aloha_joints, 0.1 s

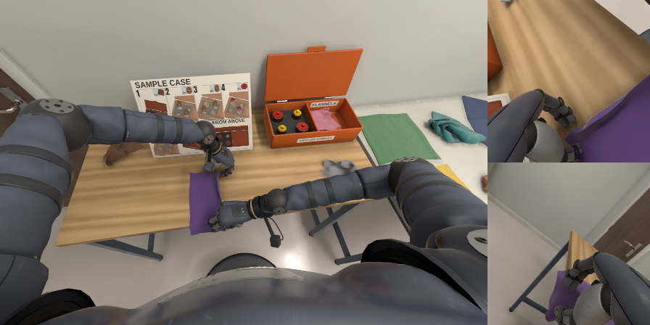R joints 47 38 -104 109 62 -8 -24, 281 41 872, 0 40 -91, 0 91 40, 29, tips 15 24 124, 23 69 125, 6 69 125, -10 41 65, -22 39 59. L joints 82 13 -124 78 96 -42 -27, 490 40 872, 0 40 -91, 0 91 40, 30, tips 15 -24 125, 24 -69 125, 6 -69 125, -10 -40 64, -21 -39 59. Torso joints 829. Base. Head -8 58. Camera 118 -10 1525, 52 -7 -85, -14 -99 0
[1.439, 0.224, -2.156, 1.366, 1.682, -0.733, -0.470, 0.31, 0.015, -0.024, 0.125, 0.024, -0.069, 0.125, 0.006, -0.069, 0.125, -0.010, -0.040, 0.064, -0.021, -0.039, 0.059, 0.817, 0.663, -1.823, 1.911, 1.089, -0.134, -0.412, 0.31, 0.015, 0.024, 0.124, 0.023, 0.069, 0.125, 0.006, 0.069, 0.125, -0.010, 0.041, 0.065, -0.022, 0.039, 0.059, 0.829, 0.000, 0.000, 0.000, -0.139, 1.013]

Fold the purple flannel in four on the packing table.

[1.435, 0.226, -2.149, 1.366, 1.675, -0.738, -0.468, 0.30, 0.015, -0.025, 0.124, 0.024, -0.068, 0.125, 0.006, -0.069, 0.125, -0.010, -0.040, 0.065, -0.021, -0.039, 0.059, 0.819, 0.664, -1.825, 1.911, 1.091, -0.133, -0.412, 0.29, 0.015, 0.024, 0.124, 0.023, 0.068, 0.125, 0.006, 0.069, 0.125, -0.010, 0.040, 0.066, -0.022, 0.039, 0.060, 0.828, 0.000, 0.000, 0.000, -0.139, 1.012]
